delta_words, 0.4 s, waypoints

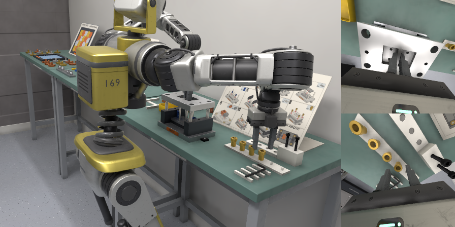R 316 428 994, 0 100 0, 100 0 9, 41. L 80 349 1252, 0 100 0, 58 0 -81, 8. Base. Camera 488, 1 32 95, 100 -4 0

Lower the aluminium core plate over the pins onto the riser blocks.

R right 0 L left 1 down 9 near 1 close 8 B500500500
